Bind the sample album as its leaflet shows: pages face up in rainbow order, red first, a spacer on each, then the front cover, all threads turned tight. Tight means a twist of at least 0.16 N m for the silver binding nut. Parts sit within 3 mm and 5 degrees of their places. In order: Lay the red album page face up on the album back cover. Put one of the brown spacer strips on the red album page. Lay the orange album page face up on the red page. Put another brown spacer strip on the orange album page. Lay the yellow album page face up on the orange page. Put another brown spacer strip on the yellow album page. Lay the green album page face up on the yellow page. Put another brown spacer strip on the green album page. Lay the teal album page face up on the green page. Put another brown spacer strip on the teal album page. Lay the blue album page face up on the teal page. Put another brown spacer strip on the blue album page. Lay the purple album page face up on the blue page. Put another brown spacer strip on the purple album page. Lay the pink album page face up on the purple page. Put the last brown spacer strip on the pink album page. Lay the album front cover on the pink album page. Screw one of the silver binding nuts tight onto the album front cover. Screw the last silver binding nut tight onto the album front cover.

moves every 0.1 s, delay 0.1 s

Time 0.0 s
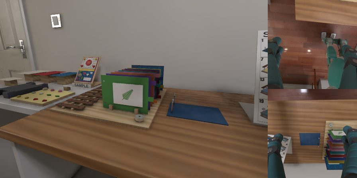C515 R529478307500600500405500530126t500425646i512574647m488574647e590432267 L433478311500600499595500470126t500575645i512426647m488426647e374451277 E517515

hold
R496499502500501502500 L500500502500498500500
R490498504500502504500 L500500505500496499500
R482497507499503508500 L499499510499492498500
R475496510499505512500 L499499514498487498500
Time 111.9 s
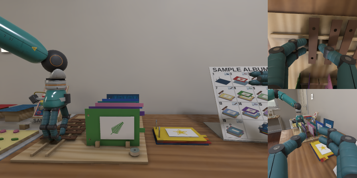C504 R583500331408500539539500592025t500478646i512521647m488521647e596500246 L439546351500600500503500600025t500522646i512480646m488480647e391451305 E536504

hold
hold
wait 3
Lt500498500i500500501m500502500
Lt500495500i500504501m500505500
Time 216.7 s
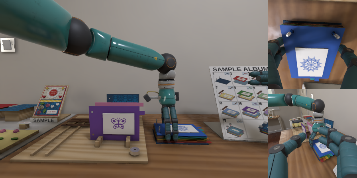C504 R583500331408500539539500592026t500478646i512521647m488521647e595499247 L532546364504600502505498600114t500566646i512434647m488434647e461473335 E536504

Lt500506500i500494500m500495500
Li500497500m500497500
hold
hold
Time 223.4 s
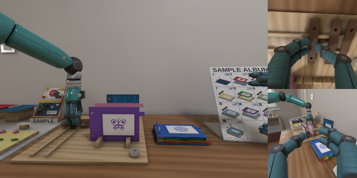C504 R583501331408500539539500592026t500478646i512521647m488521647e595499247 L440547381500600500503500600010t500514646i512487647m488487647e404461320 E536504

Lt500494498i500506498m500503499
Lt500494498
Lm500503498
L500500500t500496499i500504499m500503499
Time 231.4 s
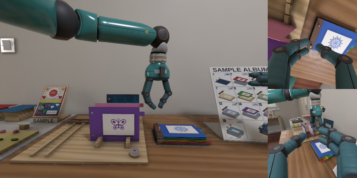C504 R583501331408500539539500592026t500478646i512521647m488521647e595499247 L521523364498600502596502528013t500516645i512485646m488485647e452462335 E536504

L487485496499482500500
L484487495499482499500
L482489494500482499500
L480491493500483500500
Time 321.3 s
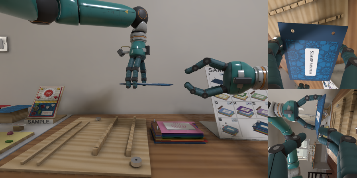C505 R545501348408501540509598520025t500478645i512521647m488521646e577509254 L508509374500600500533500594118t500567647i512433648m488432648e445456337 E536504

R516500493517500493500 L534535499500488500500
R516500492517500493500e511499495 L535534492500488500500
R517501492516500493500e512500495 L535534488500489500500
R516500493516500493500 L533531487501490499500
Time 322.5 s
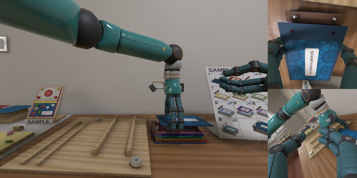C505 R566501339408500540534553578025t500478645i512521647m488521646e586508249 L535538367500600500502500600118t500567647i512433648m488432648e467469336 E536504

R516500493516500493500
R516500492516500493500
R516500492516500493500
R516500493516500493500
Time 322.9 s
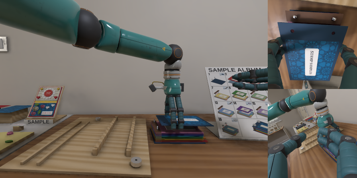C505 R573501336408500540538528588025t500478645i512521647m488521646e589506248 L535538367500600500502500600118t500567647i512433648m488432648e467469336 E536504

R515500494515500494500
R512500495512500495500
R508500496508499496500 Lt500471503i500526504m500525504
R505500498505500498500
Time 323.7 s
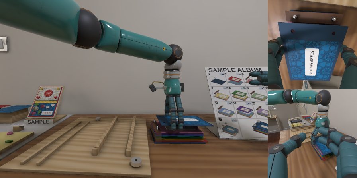C505 R581501332408500539539500592025t500478645i512521647m488521646e593503247 L535538367500600500502500600118t500568647i512433648m488433648e467469336 E536504

L494500500
L489501500500499499500
L487503501
L487505502501500499500
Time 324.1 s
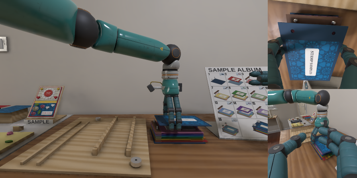C505 R581501332408500539539500592025t500478645i512521647m488521646e593503247 L532539367501600500502500600118t500568647i512433648m488433648e464469337 E536504

L492505501
L497505501
L500505501
L500506500
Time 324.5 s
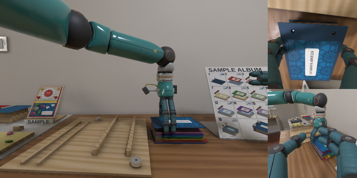C505 R581501332408500539539500592025t500478645i512521647m488521646e593503247 L529541368502600501502499600118t500568647i512433648m488433648e460469337 E536504

L500506500
L500505500
hold
hold
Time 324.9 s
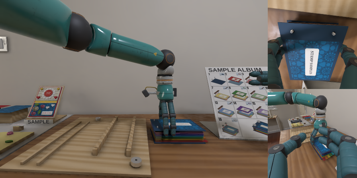C505 R581501332408500539539500592025t500478645i512521647m488521646e593503247 L529543368501600501502499600118t500568647i512433648m488433648e460471337 E536504

hold
Lt500485503i500513503m500513503
Lt500499500i500500501m500500501
Lt500501500i500498500m500498500
Lt500502500i500498500m500498500
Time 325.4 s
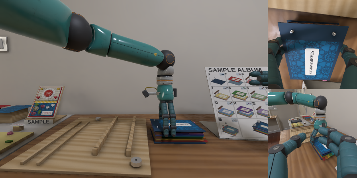C505 R581501332408500539539500592025t500478645i512521647m488521646e593503247 L529543368501600501502499600121t500569646i512431648m488431648e460471337 E536504

Lt500503500i500498500m500499500
hold
Lt500502500m500499500
Lt500502500i500499500m500498500
L500498500i500498500
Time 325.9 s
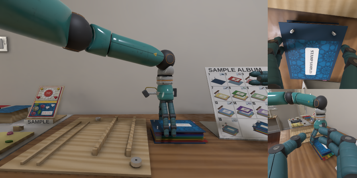C505 R581501332408500539539500592025t500478645i512521647m488521646e593503247 L529543368502600501502499600126t500573646i512428647m488429647e460471338 E536504

L500495500t500501500m500498500
L500489500i500499499m500499499
L500482500
L500481500
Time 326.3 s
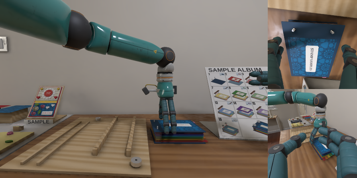C505 R581501332408500539539500592025t500478645i512521647m488521646e593503247 L529540368502600501502499600126t500575646i512427647m488427647e460470337 E536504

L500486500
L500493500
L500497500
hold
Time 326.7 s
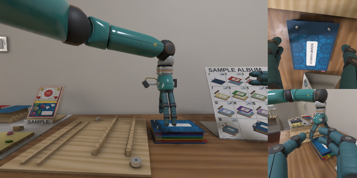C505 R581501332408500539539500592025t500478645i512521647m488521646e593503247 L529535368501600501502499600126t500575646i512426646m488426646e459467337 E536504

hold
L500493499t500496499i500505500m500505500
L498488496t500488499i500513500m500513500
L492488486500502500500i500512500m500512500
L484492475500504500500t500490500i500512500m500511500
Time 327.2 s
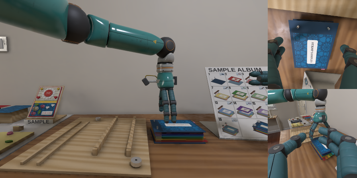C505 R581501332408500539539500592025t500478645i512521647m488521646e593503247 L528531366502600501502499600113t500566646i512436647m488436647e456464337 E536504

L477494465500506500500t500493500i500512500m500511500
L473495458499507500500t500494500i500512500m500512500
L472498456499508500500t500494500i500512500m500511500e464488496
L472502456500508500500t500493500i500512500m500512500e468490495
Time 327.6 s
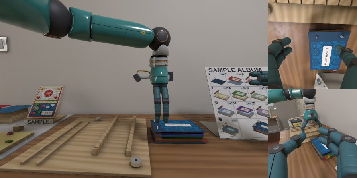C505 R581501332408500539539500592025t500478645i512521647m488521646e593503247 L519529353502600501510499599093t500558646i512448647m488448647e445461337 E536504

L473509456500508501500t500492500i500512500m500512500
L473516458499508502500t500491500i500512500m500512500
L476521462499506502500t500491500i500512500m500512500
L480523468499505501500t500491500i500511500m500512500
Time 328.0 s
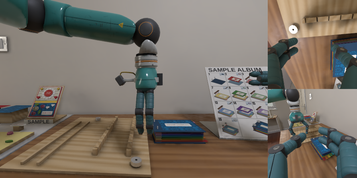C505 R581501332408500539539500592025t500478645i512521647m488521646e593503247 L506533332501600501523499597066t500548646i512464647m488463647e431460335 E536504

L487520479t500491500i500505500m500505500
L494515490500502501500t500489500i500505500m500505500
L498508496500501501500t500488500i500503500
Lt500498499m500503499
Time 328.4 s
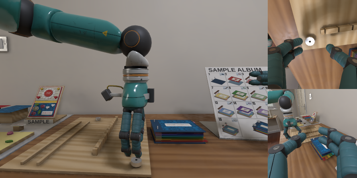C505 R581501332408500539539500592025t500478645i512521647m488521646e593503247 L501541324500600500527500596049t500537646i512472647m488471647e429462335 E536504

L500500500t500490498i500509498m500510498
Lt500498500i500502500m500502500
L500502500t500488498i500507498m500507499
L501508499t500500501i500497501m500497501
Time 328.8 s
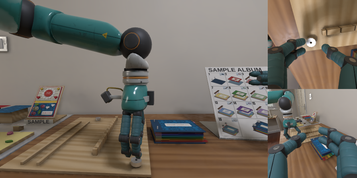C505 R581501332408500539539500592025t500478645i512521647m488521646e593503247 L500541323500600500527500596033t500528645i512478646m488478646e429462335 E536504

L501514498t500500501i500496501m500496501
L501516499t500503501
L500515500m500497500
L500510500
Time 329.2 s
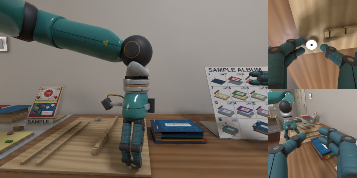C505 R581501332408500539539500592025t500478645i512521647m488521646e593503247 L501546323500600500527500596034t500526645i512475647m488475647e430465336 E536504

Li500499500
hold
hold
Lt500492500i500508500m500508500
Lt500498500i500501500m500501500
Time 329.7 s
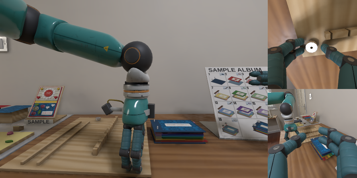C505 R581501332408500539539500592025t500478645i512521647m488521646e593503247 L501548323500600500527500596035t500527645i512475646m488475646e431466336 E536504

L500501500t500490497i500508498m500508498
Lt500481492i500516495m500515495
Lt500475489i500521493m500520493
hold
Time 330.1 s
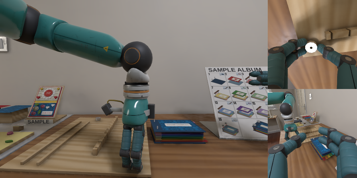C505 R581501332408500539539500592025t500478645i512521647m488521646e593503247 L501549323500600500527500596017t500517643i512482645m488482645e431466336 E536504

L500496500t500480491m500518494
L501489501500499500500i500516494e500490499
L504481508500492500500e499488499
L509473519499480500500m500518493e501489499
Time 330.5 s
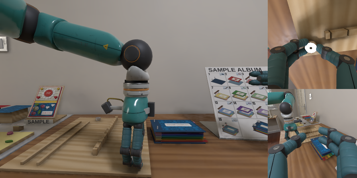C505 R581501332408500539539500592025t500478645i512521647m488521646e593503247 L501545323500600500525500597015t500515643i512484645m488483646e430463335 E536504

L514472529499469500500e505490500
L518472537500463499500
L518480537500460500500
L517489535500457500500
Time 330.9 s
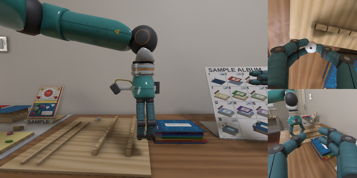C505 R581501332408500539539500592025t500478645i512521647m488521646e593503247 L507535335500600500485500599015t500515643i512484645m488483646e433460336 E536504

L516496535500455500500
L517500536500455500500
L518503537500456500500e525503503
L518506538500458500500e527504502
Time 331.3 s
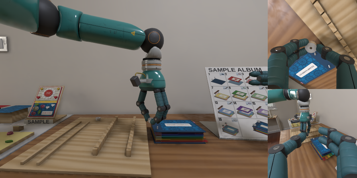C505 R581501332408500539539500592025t500478645i512521647m488521646e593503247 L515532353500600499421500562015t500515643i512484645m488483646e444462337 E536504

L516507532500466500500
L509509520500479500500
L504508510501490500500
hold
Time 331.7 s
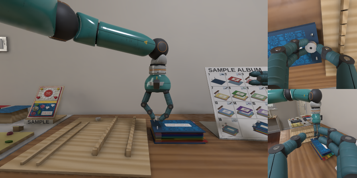C505 R581501332408500539539500592025t500478645i512521647m488521646e593503247 L521535364499600499403500525015t500515643i512484645m488483646e451464338 E536504

hold
hold
L499501496
L497502491
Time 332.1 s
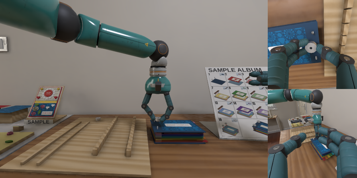C505 R581501332408500539539500592025t500478645i512521647m488521646e593503247 L521536365500600500402500522015t500515643i512484645m488483646e452465338 E536504

L496503487
L496503486
L497504490
L498505495
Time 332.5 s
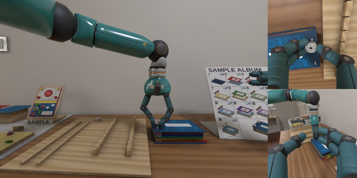C505 R581501332408500539539500592025t500478645i512521647m488521646e593503247 L520537360500600500402500522015t500515643i512484645m488483646e449464338 E536504

L499505499
L500504500t500481492m500519492
L500503500
hold
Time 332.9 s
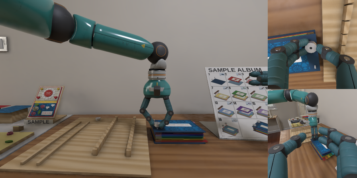C505 R581501332408500539539500592025t500478645i512521647m488521646e593503247 L519539358500600500403500522014t500515643i512485645m488483646e449465338 E536504

hold
L500502500
L500504500
Lt500480491i500513495
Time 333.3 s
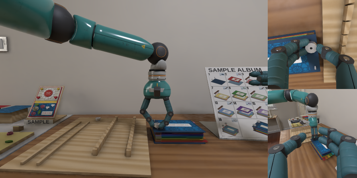C505 R581501332408500539539500592025t500478645i512521647m488521646e593503247 L519540358500600500403500522014t500516644i512485645m488483645e449465338 E536504

hold
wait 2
L500503500500513500500
L500503501500528500500
L500503501500540500500
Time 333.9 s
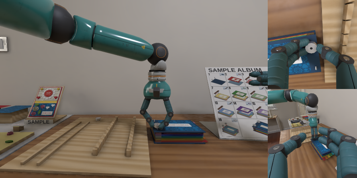C505 R581501332408500539539500592025t500478645i512521647m488521646e593503247 L519540358500600500404500529014t500516644i512486645m488483645e448465338 E536504

L500503502500548500500
L500503502500552500500e501500500
L501503502501553500500
L501502501501554500500
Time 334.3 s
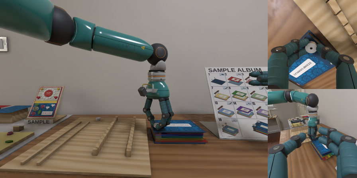C505 R581501332408500539539500592025t500478645i512521647m488521646e593503247 L519540359500600500443501582014t500516644i512485645m488483645e448466338 E536504

L501502501501553500500
L502503501500553500500
L502503501500553500500
L502502501501553500500
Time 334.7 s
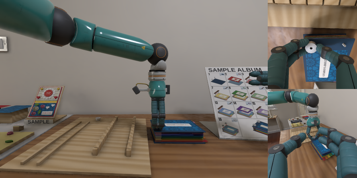C505 R581501332408500539539500592025t500478645i512521647m488521646e593503247 L520540359500600499519500598014t500515644i512485645m488483645e449467338 E536504

L502502500501553500500
L502503500501553500500e502500500
L502503500501553500500
L502502499501553500500
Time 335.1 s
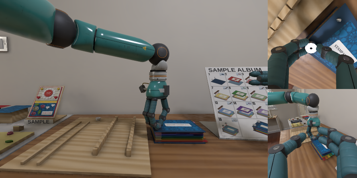C505 R581501332408500539539500592025t500478645i512521647m488521646e593503247 L520540359500600500583500556014t500515644i512485645m488483645e449468338 E536504

L502502499500553500500
L502502499500553499500
L501502499500554499500
L500503498501554500500
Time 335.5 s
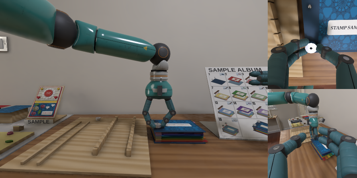C505 R581501332408500539539500592025t500478645i512521647m488521646e593503247 L521540359500600500598500480014t500515644i512485645m488483645e450469338 E536504

L500502498501553500500e499499500
L500502498500553500500
L500502498500553500500
L499502498500553500500
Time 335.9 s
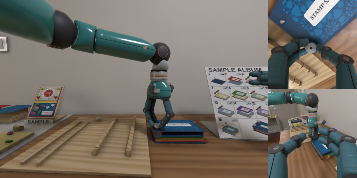C505 R581501332408500539539500592025t500478645i512521647m488521646e593503247 L521540358500600500555500416014t500515644i512485645m488483645e449469338 E536504

L499502499500553500500
L499502499500553500500
L498502499500553500500e498499500
L498502499500553500500
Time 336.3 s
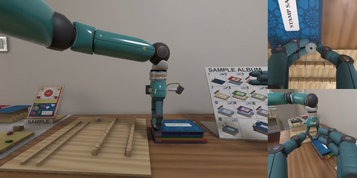C505 R581501332408500539539500592025t500478645i512521647m488521646e593503247 L520540358500600501469501405014t500515644i512485645m488483645e448470338 E536504

L498502500500552500500
L499502500499544500500
L499502500499535501500
L499502500500520500500
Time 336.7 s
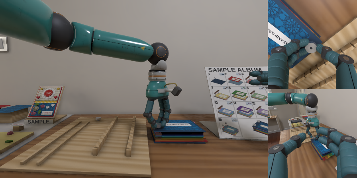C505 R581501332408500539539500592025t500478645i512521647m488521646e593503247 L520540358501600500419500442014t500515644i512485645m488483645e447470338 E536504

L499502499500507500500
hold
hold
L500501499t500490496i500507498m500510497
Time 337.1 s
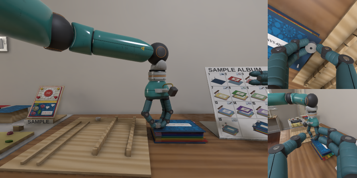C505 R581501332408500539539500592025t500478645i512521647m488521646e593503247 L520540358500600500410500457014t500516644i512485645m488483645e447470338 E536504

L500500499t500499500i500501500m500501500
Lt500501500i500499500m500499500
L499499500500499500500t500502500i500497500m500498500
L499495501500492500500t500503500i500497500m500497500
L500491502500483500500t500504500i500497500
L501491501500471500500i500498499
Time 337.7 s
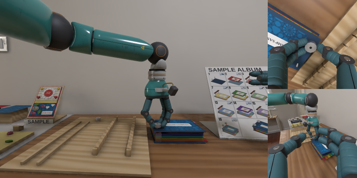C505 R581501332408500539539500592025t500478645i512521647m488521646e593503247 L519539358500600500412500452021t500518644i512481646m488479646e447470338 E536504

L501494500499461500500t500503500i500497500e502495500
L501497499499452500500t500503500i500497500m500499500e502495500
L501499500500445500500t500503501i500497501m500498500
L500500500500443500500t500503501i500497501
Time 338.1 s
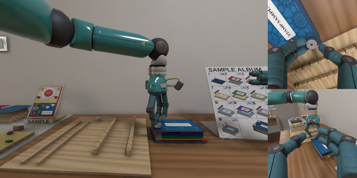C505 R581501332408500539539500592025t500478645i512521647m488521646e593503247 L520536358500600500451500413027t500522644i512479645m488478646e448468338 E536504

L500501500499443500500
L501501500499442500500e503497500
L501500500499442500500
L501499500500442500500
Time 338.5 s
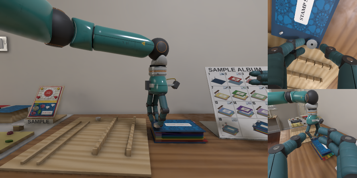C505 R581500332408500539539500592025t500478645i512521647m488521646e593503247 L520536358500600500545500411032t500525645i512476646m488476646e448467338 E536504

L501500501500442500500
L501500501500443500500
L501500501499443500500e503496500
L500500501499442500500
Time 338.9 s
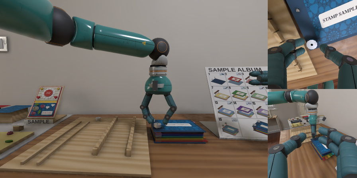C505 R581501332408500539539500592025t500478645i512521647m488521646e593503247 L520536359500600500594500466032t500525645i512476646m488476646e448467338 E536504

L500500501499442500500
L499500500499442500500
L499500500499443501500
L500500501500443501500
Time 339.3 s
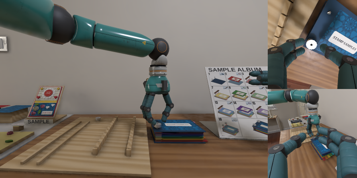C505 R581501332408500539539500592025t500478645i512521647m488521646e593503247 L520536359500600500580500560032t500525645i512476646m488476646e449465338 E536504

L500500501500442500500e500494499
L499500500499442500500
L499500500499442500500
L499502500499443501500
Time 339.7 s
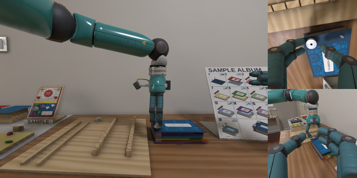C505 R581501332408500539539500592025t500478645i512521647m488521646e593503247 L520536359500600500517500599032t500525645i512476646m488476646e449464338 E536504

L499500500500443500500
L499500499500442500500
L499500499499443500500
L500501500499448500500e502496500
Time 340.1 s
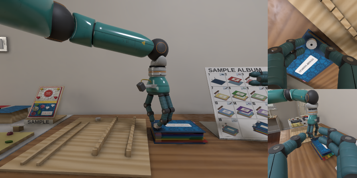C505 R581501332408500539539500592025t500478645i512521647m488521646e593503247 L519536359500600500428500569032t500525645i512476646m488476646e448464338 E536504

L500503500500455500500
L500504499500466500500
L500504500500477500500
L500504500500489500500
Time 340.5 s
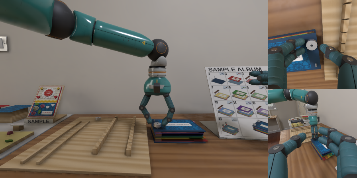C505 R581500332408500539539500592025t500478645i512521647m488521646e593503247 L520537359500600500402500520032t500525645i512476646m488476646e449462338 E536504

L500502500500497500500
hold
hold
Lt500496500i500504500m500504500
hold
